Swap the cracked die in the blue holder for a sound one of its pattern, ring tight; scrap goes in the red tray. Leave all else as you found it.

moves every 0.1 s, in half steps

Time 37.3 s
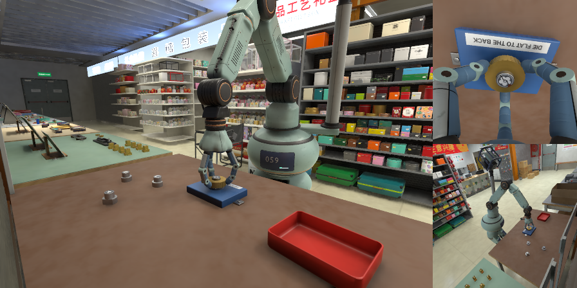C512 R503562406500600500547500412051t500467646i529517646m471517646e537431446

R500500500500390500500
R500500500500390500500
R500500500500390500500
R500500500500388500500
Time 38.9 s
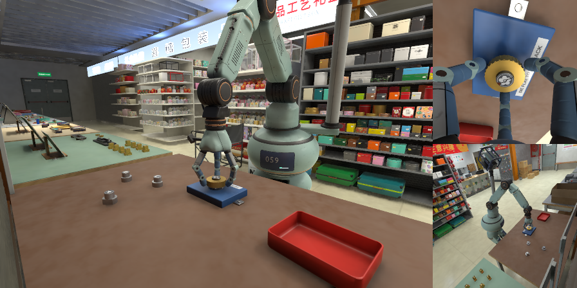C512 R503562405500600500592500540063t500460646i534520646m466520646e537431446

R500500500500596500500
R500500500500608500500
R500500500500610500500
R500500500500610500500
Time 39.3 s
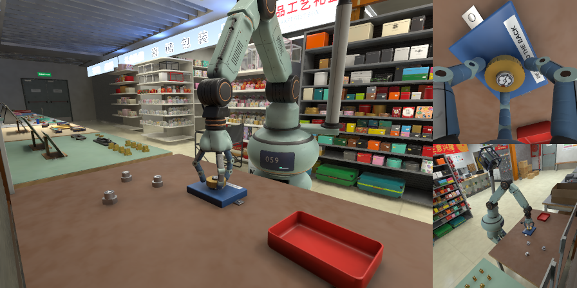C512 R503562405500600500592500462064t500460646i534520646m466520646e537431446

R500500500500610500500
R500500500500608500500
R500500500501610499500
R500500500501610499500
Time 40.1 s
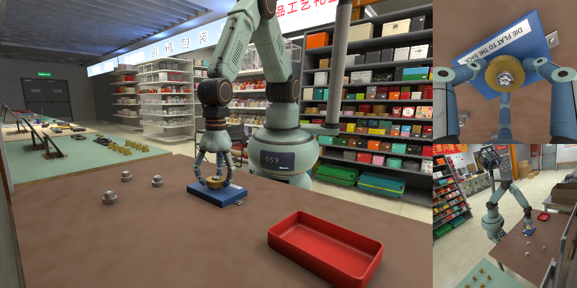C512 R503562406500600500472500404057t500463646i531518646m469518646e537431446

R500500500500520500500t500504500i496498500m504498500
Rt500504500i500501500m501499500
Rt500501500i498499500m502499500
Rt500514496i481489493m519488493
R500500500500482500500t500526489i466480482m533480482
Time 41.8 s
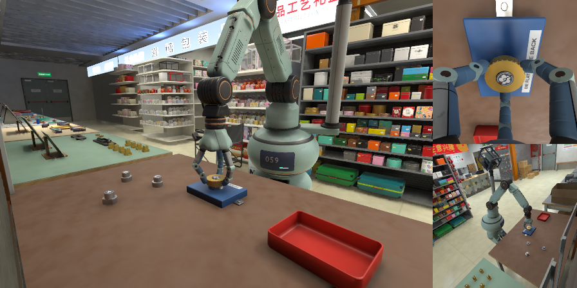C512 R503561406500600500594500534050t500467646i529516646m471517646e537431446

R500498500500424500500
R500498500500452500500
R501500501
R501500501500496500500
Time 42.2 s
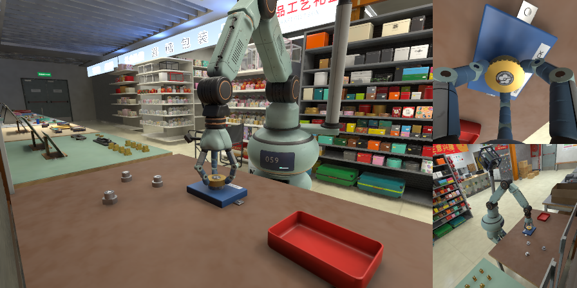C512 R503561406500600500580500560050t500467646i529516646m471517646e537430446

hold
hold
R500494500
R500484500
R500470500
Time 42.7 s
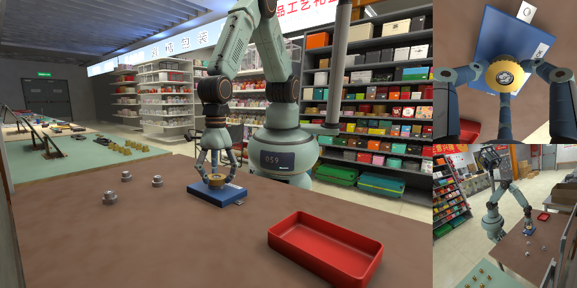C512 R503560406500600500580500560050t500467646i529516646m471517646e538430447

R500458500
R483464483500514500500
R456480456500536500500
R437496436500560500500
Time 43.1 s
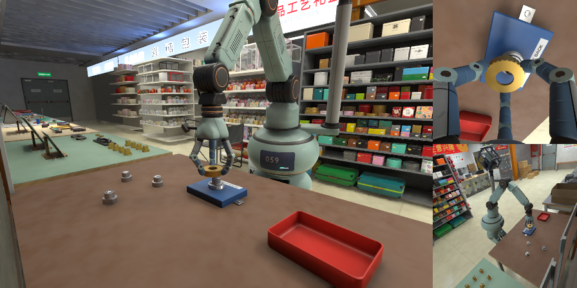C512 R499553401500600500587500550050t500467646i529516646m471517646e538429447

R431500430500578500500
R433510432500586500500
R435524435500588500500
R449546449499574501500i469483484m531480483
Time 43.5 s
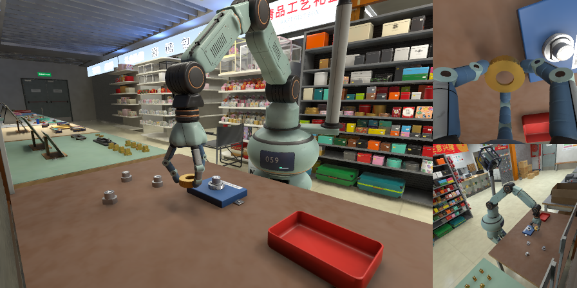C512 R484555387501600500600499490050t500467646i529516646m471517646e530443440

R471566470499552501500
R489564489499528501500
R497546497499512501500
R500528500
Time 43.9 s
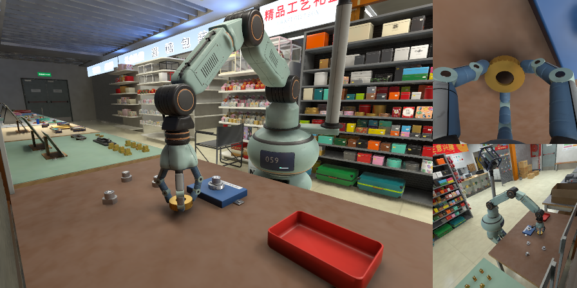C512 R480568382500600500594500465051t500467646i528517646m471517646e525454435

R500518500
R501510501
hold
hold
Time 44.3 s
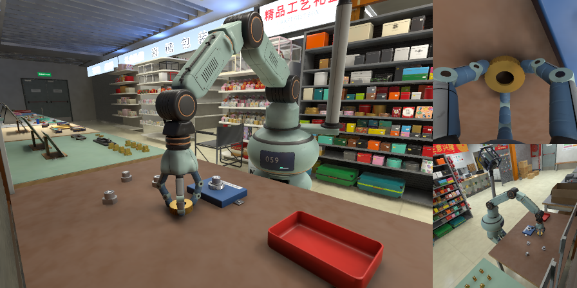C512 R480570382500600499594500465050t500467646i528517646m471517646e525455434

Rt500523491i471483485m530481484
Rt500512497i485491495m516490495
Rt500499500i500500501m500500501
Rt500498500i502501500m498501500
R499502501t500496500i503502500m497502500
R499496501t500496500i503502500m497502500
R500484500
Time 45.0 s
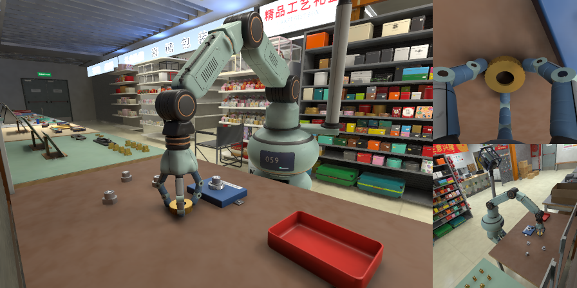C512 R480570383500600500594500465059t500462646i532519646m468519647e525455435

R500462500t500499500i502501500m498501500
R501444501500502500500t500505501i496497500m505497500
R510438510500516500500t500509501i496497500m505497500
R520440520500534500500t500504500
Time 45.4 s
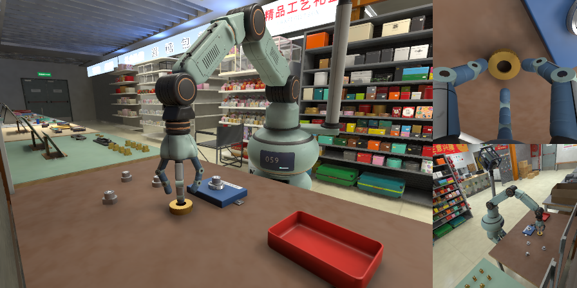C512 R481560383500600499592500460054t500466647i530517647m470518647e528447437

R535456536501556499500t500504500i496498500m504497500
R546474547501574499500t500506498i492495498m509495497
R549490550501582499500t500502500i497499500m502498500
R549498547501584499500t500507498i491495497m509495497
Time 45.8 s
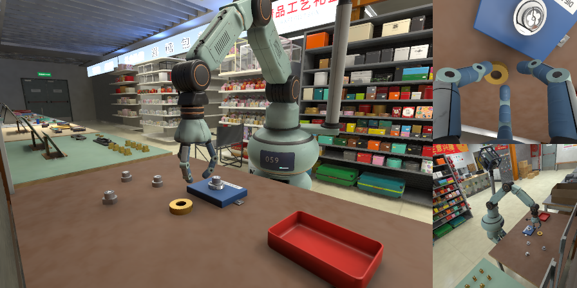C512 R490553392500600499561500421040t500471646i524514646m476514645e533436443

R551500548501582499500t500499501i502501501m498501501
R551500551501578499500
R546500547500560500500
R537502537500540500500
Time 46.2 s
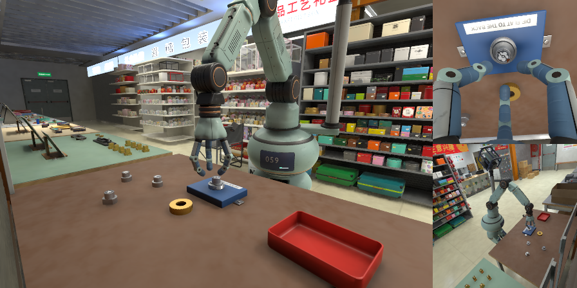C512 R500553403500600499511499401042t500471647i525514646m475514646e539428448

R521502521501522499500t500499500
hold
hold
hold
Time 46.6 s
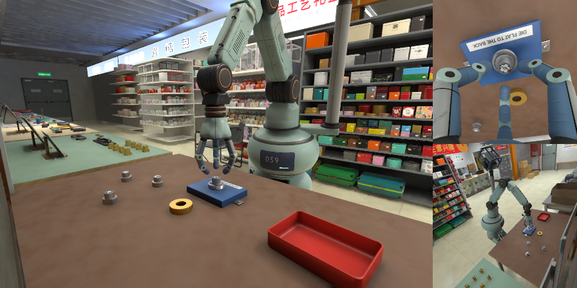C512 R503553406500600500501500400043t500470647i526515647m475515646e540426450

R500514500t500505500i496498500m504498500
R500526500
R500530500t500501500i499500500m501500500
R500526500t500504498i494497498m505497498
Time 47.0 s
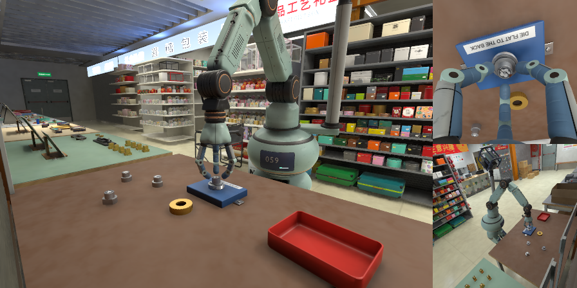C512 R503558406500600500501500400036t500474647i523513647m478513646e539429448

R500520500t500501500i499500500m500499500
R500512500t500505499i495497498m505497498
R500504500t500502501i498498501m502499501
R500502500t500503501
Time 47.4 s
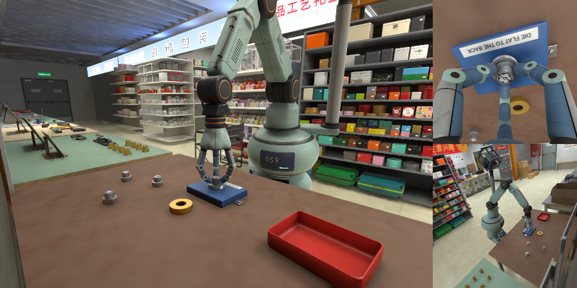C512 R503561406500600500501500400028t500478646i519511645m481511645e538430446

Rt500503501i498499501m502499501
Rt500505500i496498500m503498500
Rt500505500i496498500m504498500
Rt500501500i496498500m504498500
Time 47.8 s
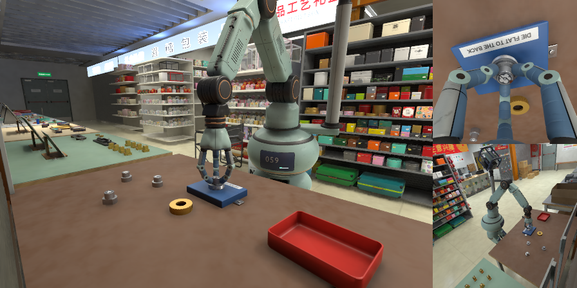C512 R503561406500600500501500400023t500481647i517510647m483510647e537430446

Rt500504498i496497498m504498498
Rt500509495i490494494m510494494
Rt500514493i484491490m515491491
Ri483490490m515491492
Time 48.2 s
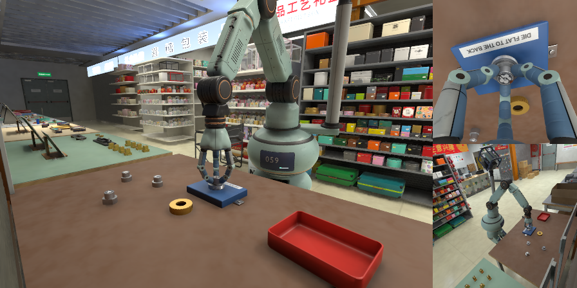C512 R503561406500600500501500400020t500482646i516509646m484509646e537430446

hold
Ri485491492
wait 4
R500498500
hold
hold
R500488500
R500478500
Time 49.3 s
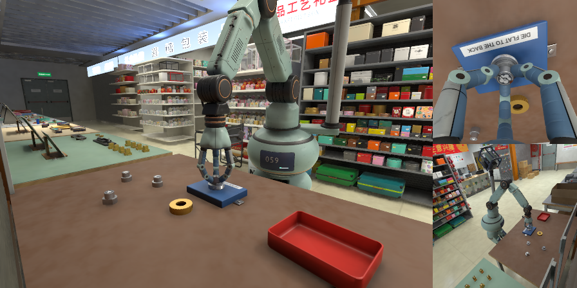C512 R503559405500600500501500400020t500482646i515509646m484509646e538430447

R500468500
R504462496499500501500
R521468473496502504500
R541480448489506508500
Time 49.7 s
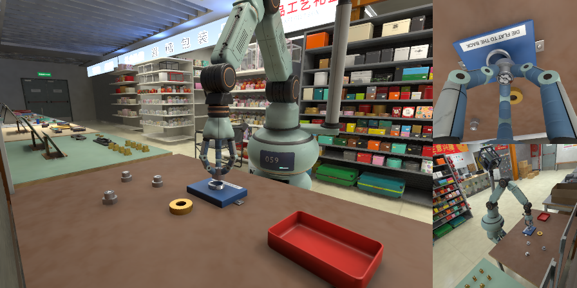C512 R506553402498600497500497400020t500482646i515509646m484509646e541426449

R554492432476512513500
R560498427465514515500
R561500428459514515500
R563498424459516510500
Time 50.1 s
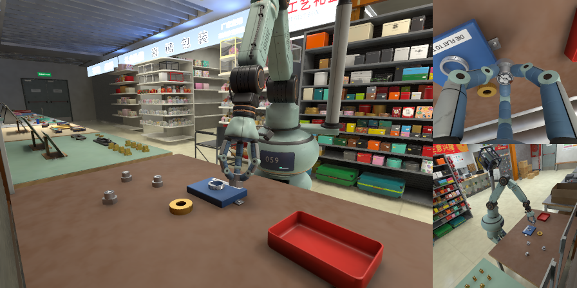C512 R518552385486595473492472404020t500482646i515509646m484509646e550423448

R564500417469520500500
R568500410482520490500
R570500406494520486500
R570500409507520482500
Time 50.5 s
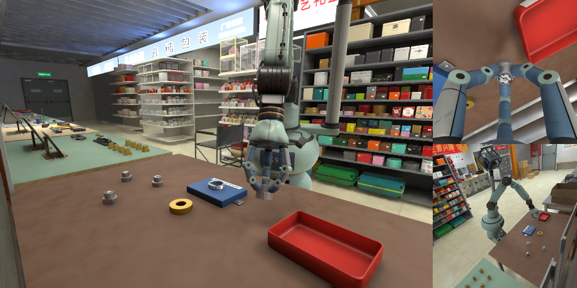C512 R532552366488593466475464410020t500482646i515509646m484509646e556426441

R563498413523518480500
R557498418534514480500m514490491
R554500421540512483500
R551502424537512486500
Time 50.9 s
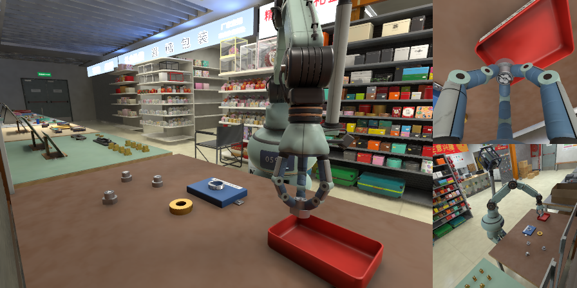C512 R545553349498600492462492408020t500482646i515509646m484509646e560440427

R543508438524508493500
R534512455510504499500
R519508476501502499500
hold
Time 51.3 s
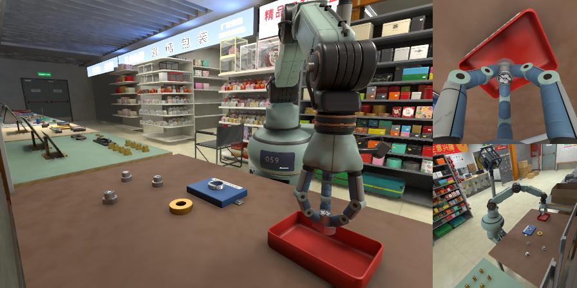C512 R552555341500600500459500409020t500482646i515509646m484509646e563454418

hold
hold
R500518500
R499538499
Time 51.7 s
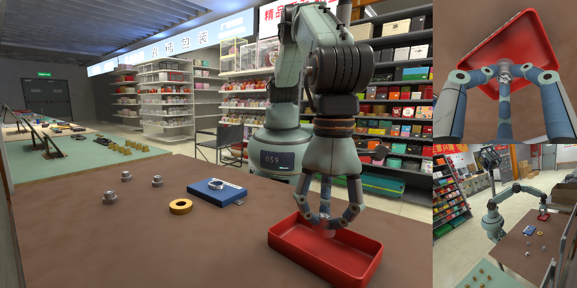C512 R551557341500600500459500409020t500482646i515509646m484509646e562455418

R499546499
R500542500
R501530501
R500516500
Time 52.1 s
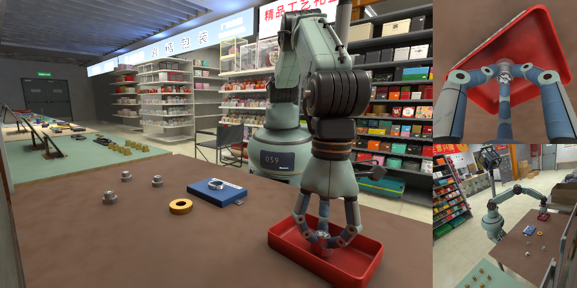C512 R551565341500600500459500409020t500482646i515509646m484509646e562460415

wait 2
Rt500506497i493495496m507495496
Rt500499500i499500500m501500500
Rt500498500i502501500m498501500
R500500500t500496500i504502500m497502500
R500492500t500490500i509505500m491505500
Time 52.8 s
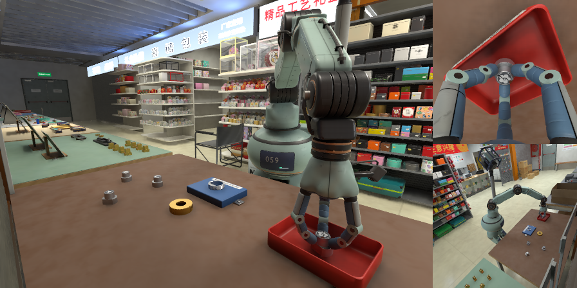C512 R551565341500600500459500409025t500479646i517510646m482510646e562460415

R500480500t500490500i510506501m491505501
R500464500t500494500i507504501m494504501
R496452504500502500500
R474448520499508501500
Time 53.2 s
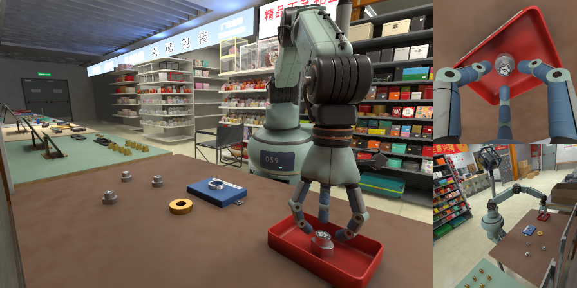C512 R551559341500600500458500409044t500470646i526515647m474515647e562456417

R446452539494514503500
R420470559486522503500
R406490573479528504500
R402498577475534505500
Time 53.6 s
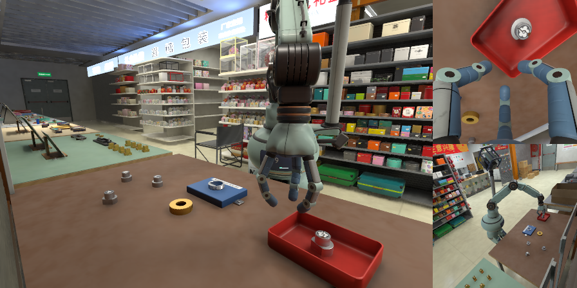C512 R535552352497599490445490417044t500470646i526515647m474515647e556441428

R403500576472538508500
R402500574470540510500
R405500574472540508500
R402500574475544505500
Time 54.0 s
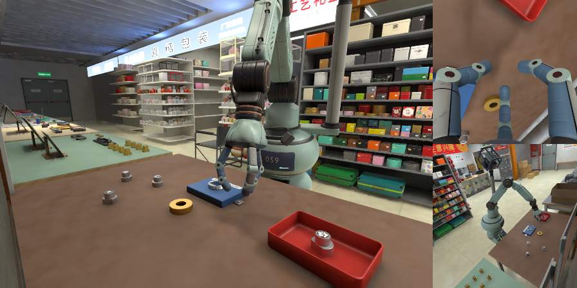C512 R514552368486595471425471441044t500470646i526515647m474515647e549430440

R402500574479546501500
R401500573486548497500
R401500573493548496500
R401502573494548494500
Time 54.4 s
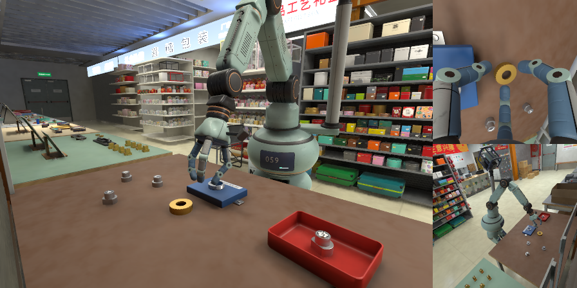C512 R492552384476591466409467475044t500470646i526515647m474515647e541427447

R401502573494548491500
R399502574496548490500
R399500574497548489500
R401500573503546486500
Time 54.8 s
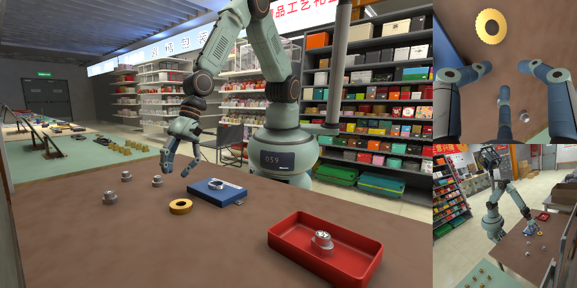C512 R471552400472592472404474510044t500470646i526515647m474515647e532429453

R401500570509544480500
R398500570513544476500
R399500569516542473500
R401500570516538473500
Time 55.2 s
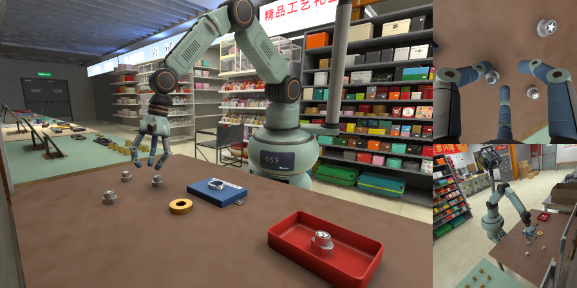C512 R449552416483598488409489539044t500470646i526515647m474515647e519437457

R401502570514536475500
R401504570511532477500
R406510564509526483500
R430522549504518490500
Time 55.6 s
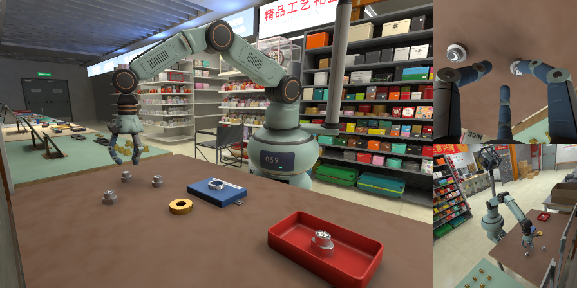C512 R428553431499600499420499559044t500470646i526515647m474515647e502455462

R459532529503510497500
R482522513501504501500
hold
R499500499
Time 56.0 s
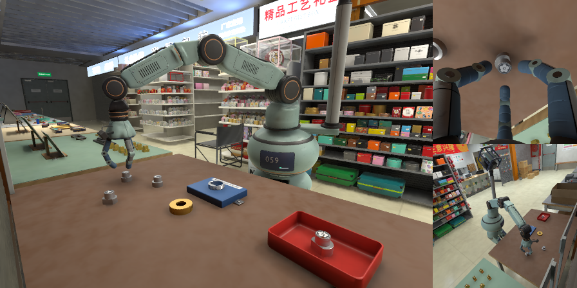C512 R423557436500600500423500563044t500470646i526515647m474515647e498462464

hold
R501502499t500505500i496498500m504497500
R503514503
R503528509i496498500m504498500
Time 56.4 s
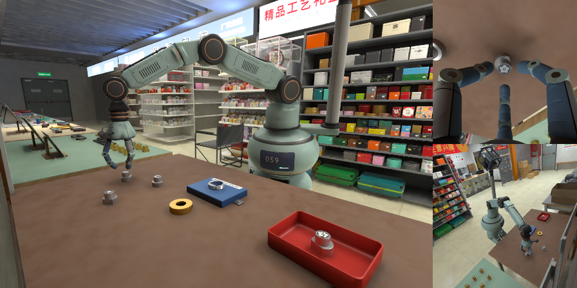C512 R423559436500600500423500563038t500474646i524514647m477513647e498462464

R501534507t500503499i495497498m505497498
R500534503t500500501i499500500m501500500
R500524500t500500501i499500500
R500514500t500504501i497498501m503499501
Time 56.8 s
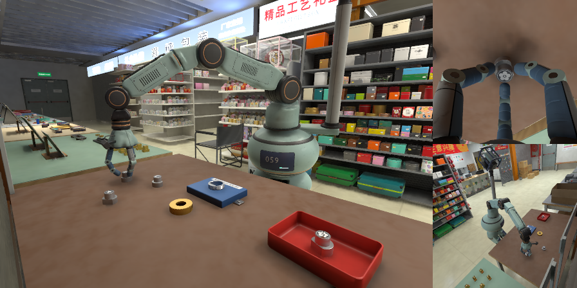C512 R423565437500600500422500563033t500475647i521512646m479512646e497465464

Rt500506499m504498500
Rt500506499i496497500
Rt500506500i495497500m504497500
Rt500501500i495497500m504498500
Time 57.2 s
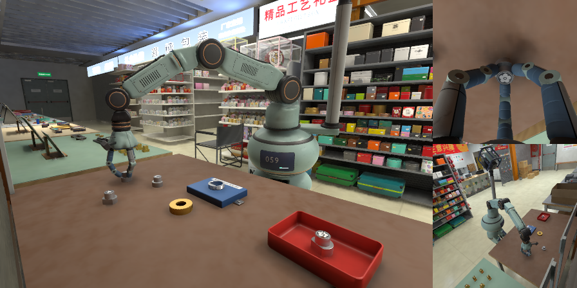C512 R423566437500600500422500563023t500481647i517510647m483510647e497466463

Rt500501500i499499500m501500500
Rt500506497i493496496m506496497
Rt500512494i487493492m512493493
Rt500515493i483490490m516491491
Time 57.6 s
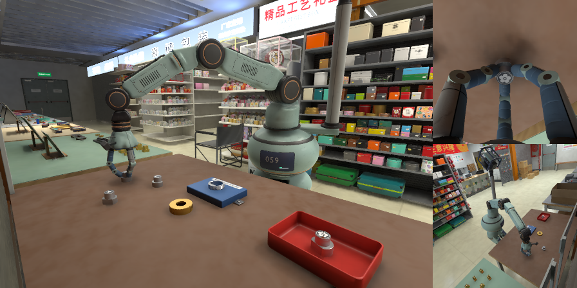C512 R423566437500600500422500563020t500482646i515510646m484509646e497466464

Ri484490491
Rt500513494i485490491
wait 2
R500490500
R500478500
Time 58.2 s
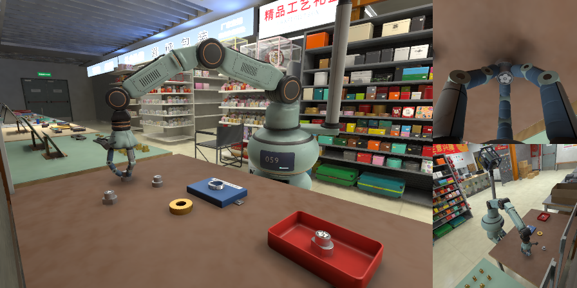C512 R423566437500600500422500563020t500482646i515510646m485509646e497465464

R500464500
R504454499
R527448490497496506500
R552448479493490513500
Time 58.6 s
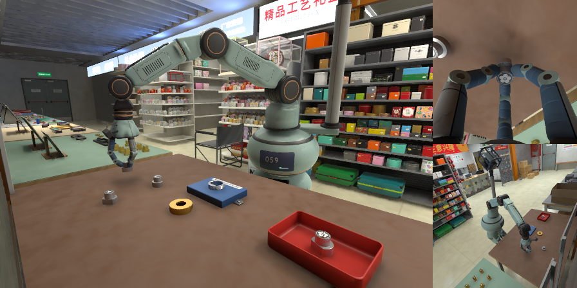C512 R427555435497600498421498561020t500482646i515510646m485509646e500457464

R578466471487484527500
R595486468484478538500
R602496467481474541500i485489491
R606500465483472537500
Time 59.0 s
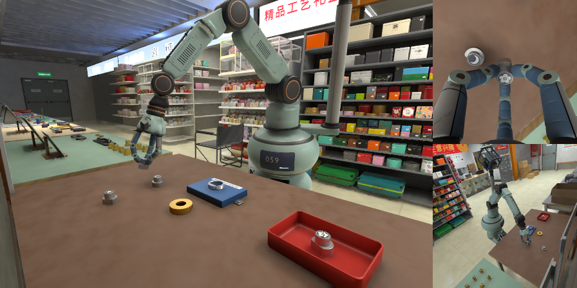C512 R446552427471594483414482548020t500482646i515509646m485509646e518434463

R609500465493468524500
R612500463504464510500
R611500458510464499500
R609500457514464489500
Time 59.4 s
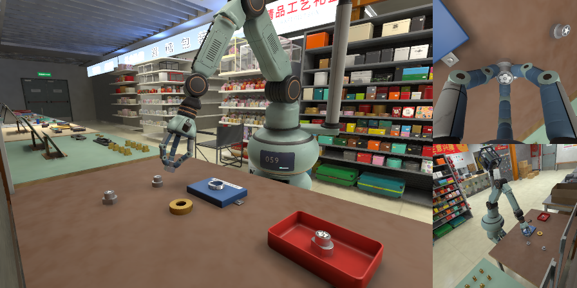C512 R471552418470593478406476524020t500482646i515509646m485509646e531425460

R604498457521466476500
R596498458530470468500
R595498460531476466500
R591502461528480472500
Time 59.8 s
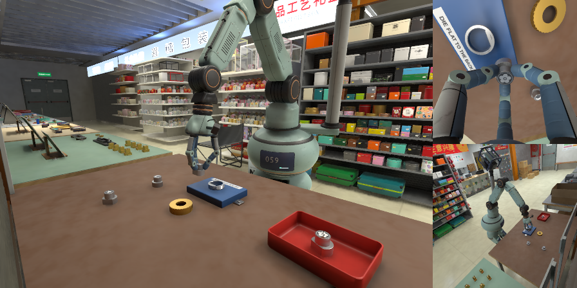C512 R493552410494600493400494500020t500482646i516509646m485509646e537424454

R578510468520484480500
R557518478510490490500
R530514490
Ri486488491
